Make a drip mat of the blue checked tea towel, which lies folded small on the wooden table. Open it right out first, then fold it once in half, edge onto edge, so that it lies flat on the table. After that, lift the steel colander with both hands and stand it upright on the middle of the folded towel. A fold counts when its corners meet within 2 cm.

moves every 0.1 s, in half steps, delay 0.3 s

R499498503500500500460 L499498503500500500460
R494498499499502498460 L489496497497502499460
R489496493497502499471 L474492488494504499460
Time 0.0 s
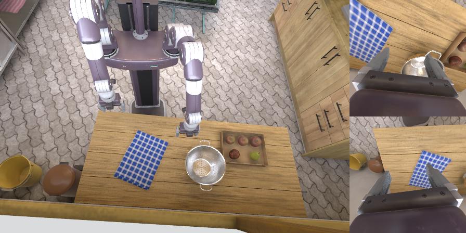C564 R437734363500600501600500509094e430618401 L538750335500600499600500509094e529641381

R479492485494504499500 L454488479490506499490
R470488478492506498500 L433484468486510499500
R463486474490508499500 L419482460483512499500
R461486470491508501500 L413480457479512501500
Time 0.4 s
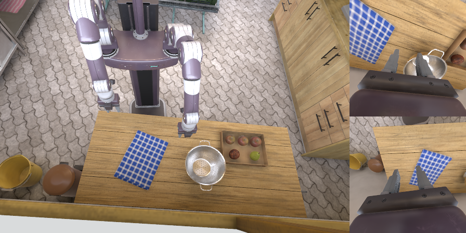C564 R435733361500600499600500507044e428618400 L533749332501600495600500506045e525640381

R459486469489508502500 L409478455478512502500
R462486469488508500500 L411478454479512504500
R462486469488508500500 L409478455479514504500
R459486469489508502500 L408480453479514504500
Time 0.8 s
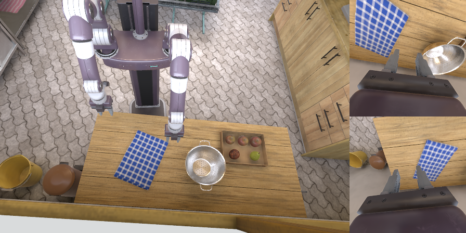C564 R426731354501600492600500501044e424618401 L514745322500598481600499497045e514638381

R459488469489510502500 L406482454477514505500
R459492469489510502500 L405484453478514506500
R459496469488508503500 L406490454478514506500
R459500469488508503500 L406496454478516506500
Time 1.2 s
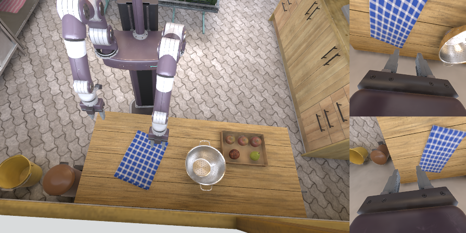C564 R418728346500599484600499494044e420618400 L494740311495594466599500487045e504640382

R461506470489510502500 L406502454478516506500
R462512469489510502500 L407508456479514508500
R462514469488508503500 L407512456479516508500
R462518469489508505500 L409516455478516506500
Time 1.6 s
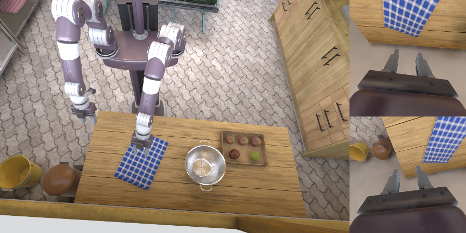C564 R409728339498597476599500488044e417619399 L475740301488588454597501477045e497644381

R464518473490508504500 L415518461480514505500
R466516476489508502500 L421516464481514507500
R474512481491508501500 L437512471484510505500
R482508485 L455508481488508503500
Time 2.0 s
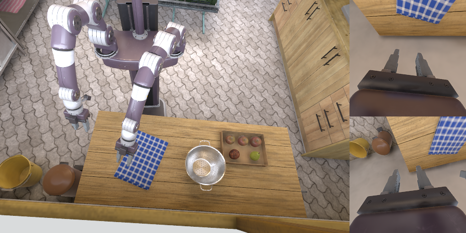C564 R400733331494595469598500481044e412624393 L452744290478579442594501465045e487661378

R491504494497502502500 L476502491
L493500497497502502500
hold
hold
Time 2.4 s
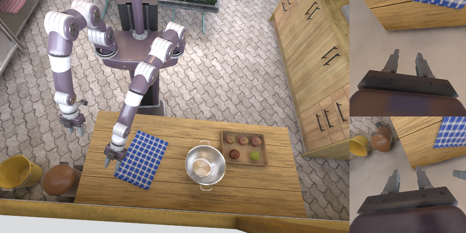C564 R395736327492593465597499477044e410627391 L441746285472573438591500459045e483671378

hold
hold
L502496503
R502496503 L503494505
hold
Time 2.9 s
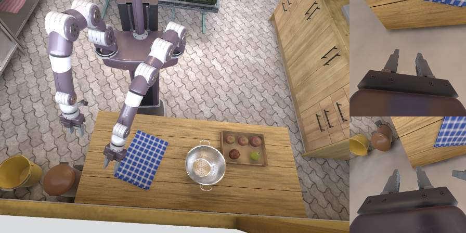C564 R395736327492593464597500477044e410627391 L441746284472573437591500459045e483673378

L505498504
hold
hold
hold
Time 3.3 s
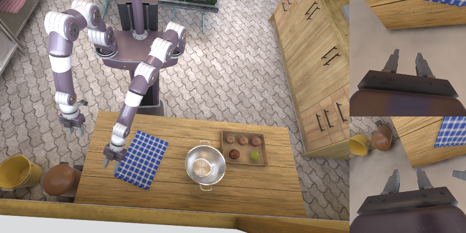C564 R395736328492593464597500477044e410627391 L441745284472573437591500459045e483672378

R502504503e500508500 L502504503e499508498
R502514503e500518500 L502514503e499520498
R502524503e499528498 L502524503e500532500
R504534502e501538497 L502534503e500540500
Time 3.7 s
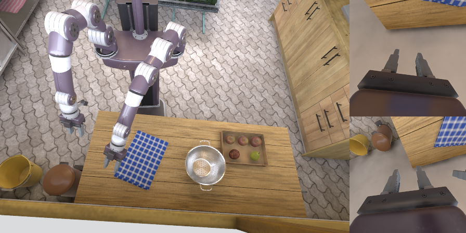C564 R395736328492593464597500477044e410628391 L441746284472573437591500459045e483673377

R503542501e499544494 L502542503e500548500
R501546502e498548492 L502548503e500554500
R502542503e498546497 L501542502e500550500
R502538503e499544498 L501538502e500544500
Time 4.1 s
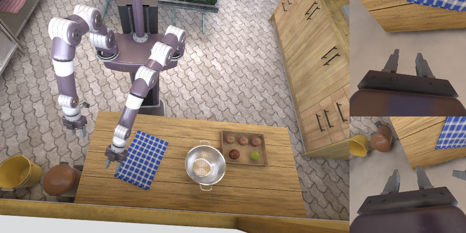C564 R395744327492593464597500477044e410635390 L441754284472573437591500459045e483681377

R502536503e499542498 L503536505e500542500
R502536503e499542498 L502534503e500542500
R501534502e499540498 L501532502e500542500
R501536502e499542498 L502538503e500544500
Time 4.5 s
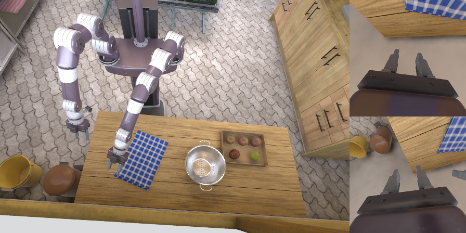C564 R395753328492593464597500477044e410643390 L441764284472573437591500459045e483688377

R502540503e499544498 L502538503e500546500
R502540503e501544497 L502540503e500546500
R502536503e499542498 L502536503e500542500
R503534501e499540498 L502534503e500542500
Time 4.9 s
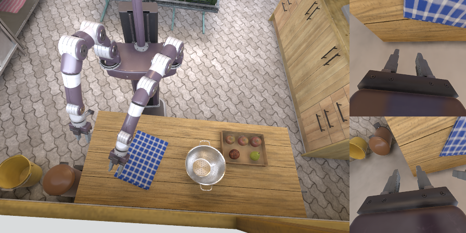C564 R395763328492593464597500477044e410654390 L441773284472573437591500459045e483699377

R501538502e500542496 L502538503e500546500
R501538502e499542498 L501538502e500546500
R501536502e499542498 L501538502e500544500
R502534503e499540498 L502536503e500540500
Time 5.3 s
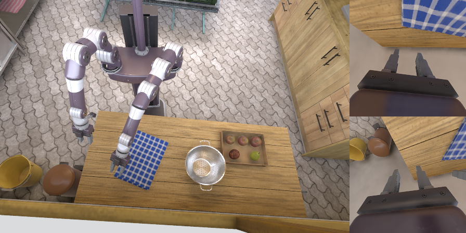C564 R395772328492593464597500477044e410663390 L441782284472573437591500459045e483708377

R502532503e499536498 L504530502e500538500
R502534503e501538497 L504530502e500540500
R501530502e500538500 L502532503e500538500
R503522501e500532504 L501524502e500530500
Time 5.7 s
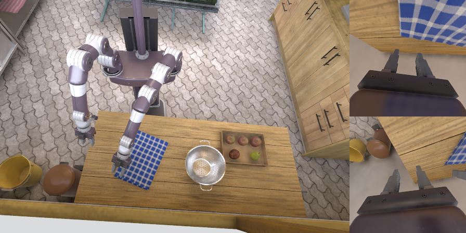C564 R395780328492593464597500477044e410671390 L441791284472573437591500459045e483717377

R501512502e501520502 L501510502e500518500
hold
L502498503
hold
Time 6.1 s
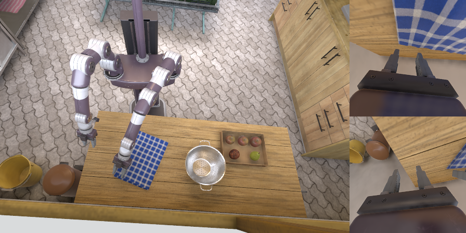C564 R395786328492593464597500477044e410677391 L441796284472573437591500459045e483722377

hold
hold
L501506502
L503514501
L502516499
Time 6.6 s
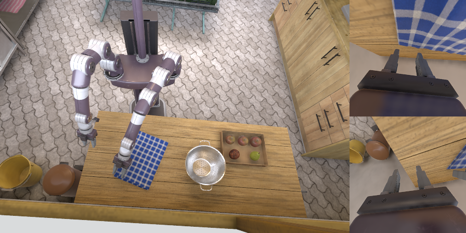C564 R395786328492593464597500477044e410678391 L441796284472573437591500459045e483722377

L502512499498498501500
L503506501
L502502503500500500500
hold
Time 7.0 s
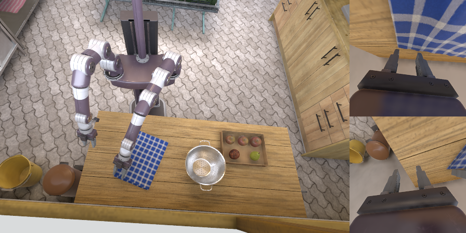C564 R395786328492593464597500477044e410678391 L441799284472573437591500459045e483727377

L502498503
hold
L502500503
L502504503
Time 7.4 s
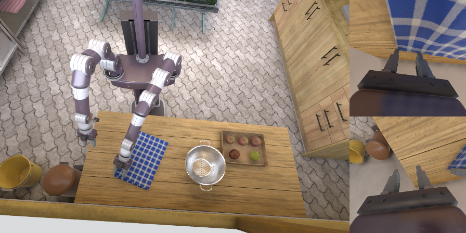C564 R395786328492593464597500477044e410678391 L441800284472573437591500459045e483727377

L501506502
L501506502
L502504503
L502506503
L502506503
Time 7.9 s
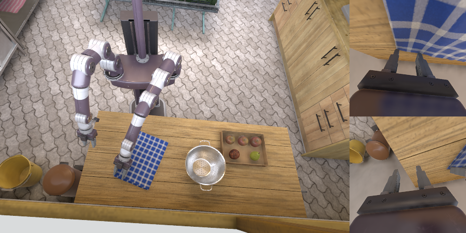C564 R395786328492593464597500477044e410678391 L441802283472573437591500459045e483729377

L502506503
L502498503
hold
hold
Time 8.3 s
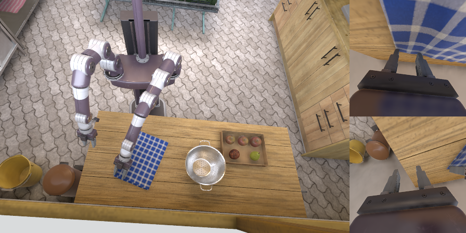C564 R395786328492593464597500477044e410678391 L441803284472572437591500459045e483730377

hold
hold
hold
L504498502500500500490
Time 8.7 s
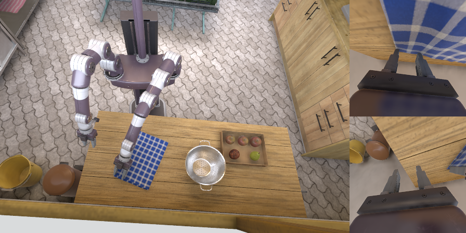C564 R395786328492593464597500477044e410678391 L441802284472572437591500459045e483730377

L504498502500500500490
L502500503500500500490
L501500502500500500490
L501498502500500500490
L502498503500500500490
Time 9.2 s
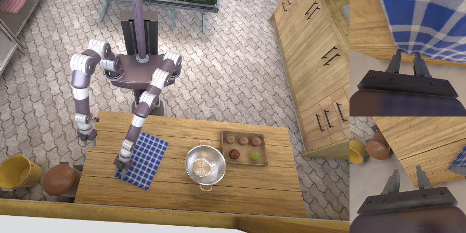C564 R395786328492593464597500477044e410678391 L441802284472572437591500459034e483730377

L502500503500500500490
L501500502500500500492
L501498502500500500493
L502498503500500500495
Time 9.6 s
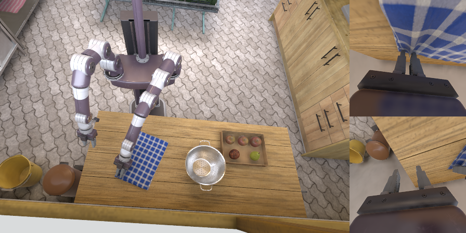C564 R395786328492593464597500477044e410678391 L441802284472573437591500459014e483730377

hold
hold
hold
hold
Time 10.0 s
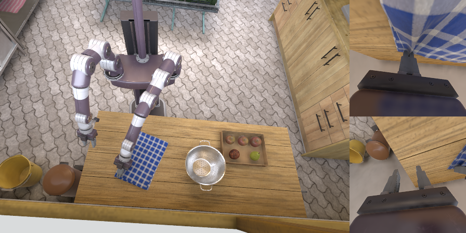C564 R395786328492593464597500477044e410678391 L441802284472573437591500459002e483730377

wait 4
L502492503
L505478504
L510464505
L518450506500498500500
R508498498 L526446508503496501500
R520500487498496501500 L542446511504494500500
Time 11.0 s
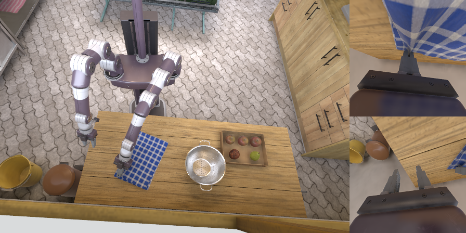C564 R395786328492593464597500477044e410678391 L442800284472572437591500459002e483727377

R538502474497490499500 L559452515504492500500
R555504459496488500500 L573460519506490499500
R567506449494486501500 L582464518508488498500
R576508444494482501500 L584466519510488496500
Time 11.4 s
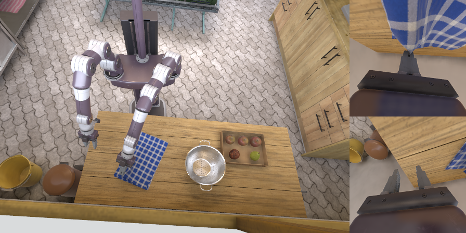C564 R399787324493593463598500481044e412679389 L451788286475574437593501463002e487709378

R580506443494482499500 L583466520510488496500
R580506443494482499500 L584468521508486498500
R578508443493482500500 L583468520507486496500
R578508443493482500500 L577468518507488496500
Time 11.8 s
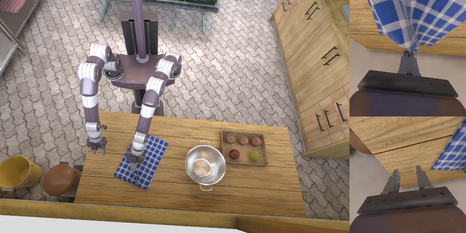C564 R413789313496592460600500491044e417683384 L466781290480577440596501470002e493699379

R572508446493484500500 L566472516508490498500
R563514450494486499500 L551480513506492499500
R551520457497488499500 L533486508503494498500
R541524463497492499500
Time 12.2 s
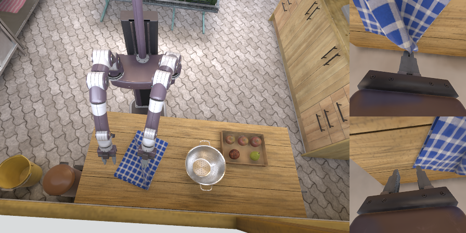C564 R431791299502590456600500505044e427692376 L485774294488581443598501480002e502687383

R531524469497494499500
R525520475
R520514483497498499500
R510506494
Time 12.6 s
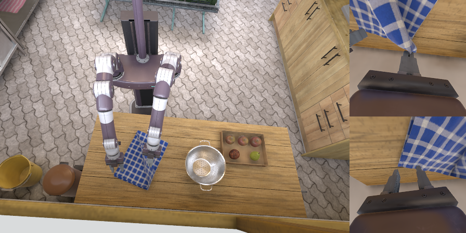C564 R440796291505589455599500511044e430700372 L489773295490582444598500483002e504685384

R502500499500498500500
hold
R499498503 L501498502
R499498503497504499500
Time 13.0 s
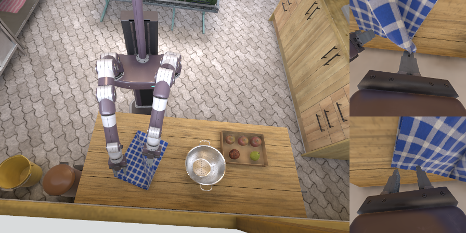C564 R443799288506589455599500513044e432706370 L489773295490582444598500483002e504685384

R500500500496510500500
R499504498496518500500
R498506497493524500500
R498508497490526499500
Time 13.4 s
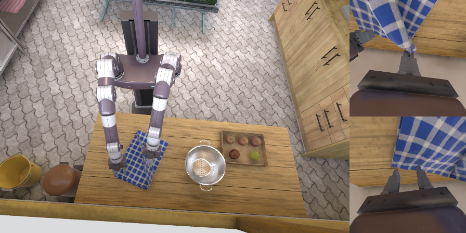C564 R443799287505589454599500511044e432706369 L489773295490582444598500482002e504685384

R498506497490526499500
R498504497491524501500
R498504497494520501500
R497504499496516500500
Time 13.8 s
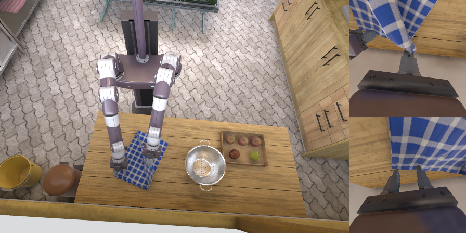C564 R442801286495585448600500491044e435709371 L489773295490582444598500482002e504685384

R498502501497508499500
hold
hold
hold
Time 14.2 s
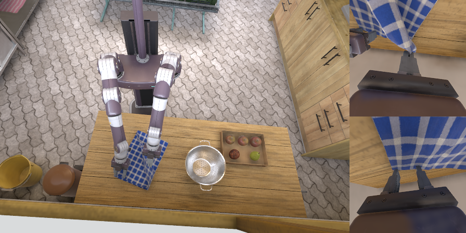C564 R442802285489584446598500480044e437713372 L489773295490582444598500482002e504685384

R502500503
R502504503
R499506503
R499504503
R501504502
R501506502
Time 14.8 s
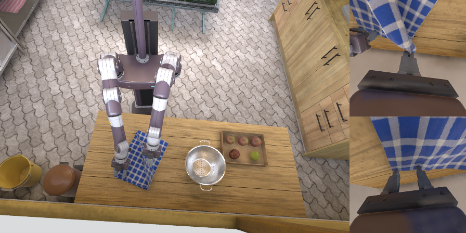C564 R442803285489583446598500480044e437714372 L489773295490582444598500482002e504685384

R499506503
R499498503
hold
hold
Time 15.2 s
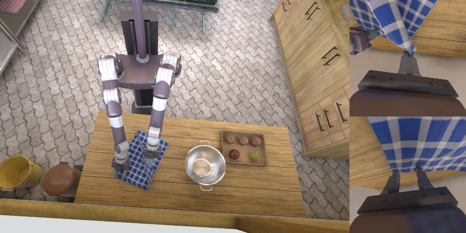C564 R442804285489583446598500480044e437715372 L489773295490582444598500482002e504685384

hold
hold
hold
R499500503500500500490
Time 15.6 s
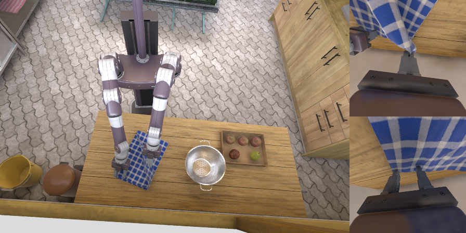C564 R442804285489583446598500480044e437715372 L489773295490582444598500482002e504685384

R499500503500500500490
R502500503500500500490
R502500503500500500490
R501500502500500500490
R499500503500500500490
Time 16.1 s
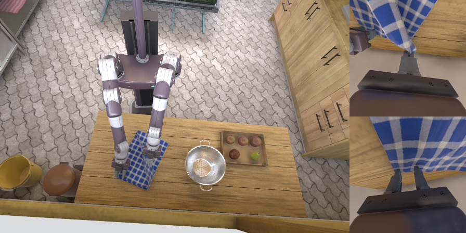C564 R442804285489583446598500480024e437715372 L489773295490582444598500482002e504685384

R499500503500500500493
R501500502500500500493
R501500502500500500495
R502498503
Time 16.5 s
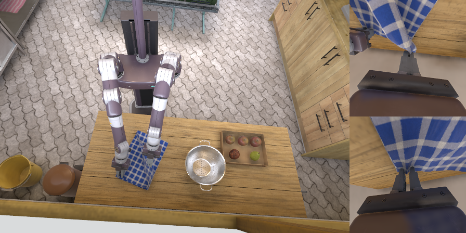C564 R442804285489583446598500480006e437715372 L489773295490582444598500482002e504685384

R502482508
R504464514
R506448517499498498500
R507442519
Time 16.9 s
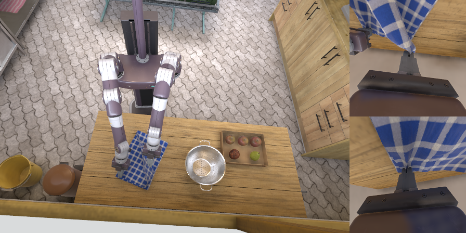C564 R442804285489583446598500480002e437715372 L489773295490582444598500482002e504685384

R506448517
R506460513503498501500
R502478508
R500490504500500500500
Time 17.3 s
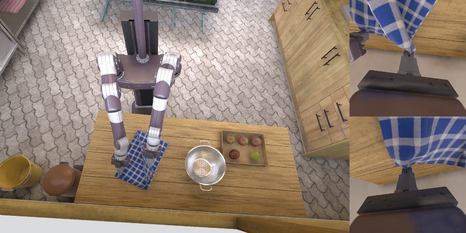C564 R443793289490583445598499481002e437703376 L489773295490582444598500482002e504685384

hold
hold
hold
hold
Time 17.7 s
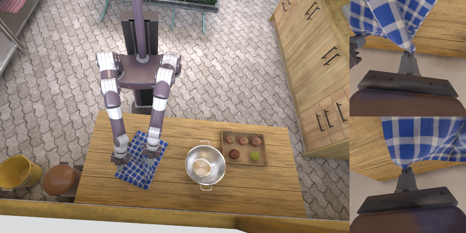C564 R444789290490584446598500482002e437701377 L489773295490582444598500482002e504685384

hold
R501492502e501498497 L501492502e501496497
R501480502e501486497 L499480503e501486497
R499468503e501472497 L499468503e499474498
R499460503e501464497 L499458503e501466497
R501448502e501456497 L501448502e500458500
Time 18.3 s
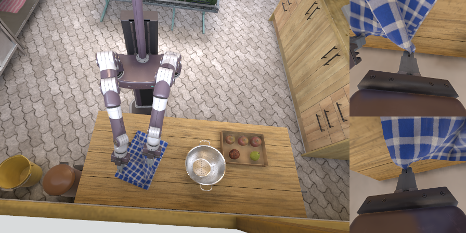C564 R444788290490584446598500481002e437700377 L489772295490582444598500482002e504685384

R499448503e500456500 L502448503e500458500
R499456503e499462498 L502456503e502462499
R499460503e501464497 L499460503e501466497
R501458502e501464497 L498460501e501464497
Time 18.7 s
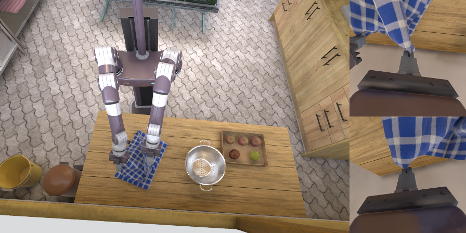C564 R444777290490584446598500481002e437689377 L489760295490582444598500482002e504674385

R499458503e501462497 L501458502e501462497
R500458504e501462497 L502458503e501462497
R500460504e501464497 L500458504e501464497
R501458502e501464497 L499458503e499464498
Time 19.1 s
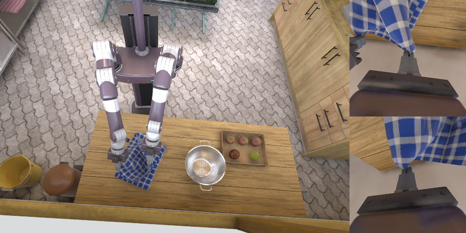C564 R444768290490584446598500481002e437680377 L489751295490582444598500482002e504665384

R501460502e501464497 L501460502e501464497
R499460503e501464497 L501458502e501464497
R499460503e501464497 L499460503e501466497
R499460503e501464497 L499460503e501466497
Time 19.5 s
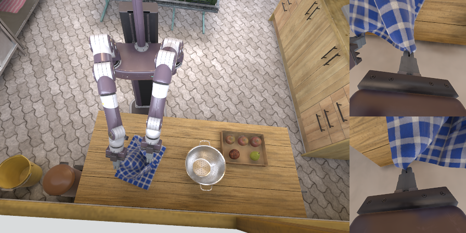C564 R444760290490584446598500481002e437673377 L489744295490582444598500482002e504658385

R500460504e501466497 L501460502e501466497
R501464502e501468497 L501464502e500468496
R501476502e501476494 L500476504e499474494
R499488503 L499488503
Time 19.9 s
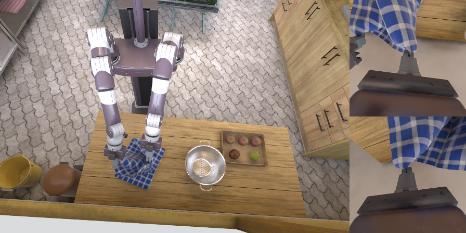C564 R443752290490584446598500481002e437664377 L489735295490582444598500482002e504649385

hold
hold
hold
hold
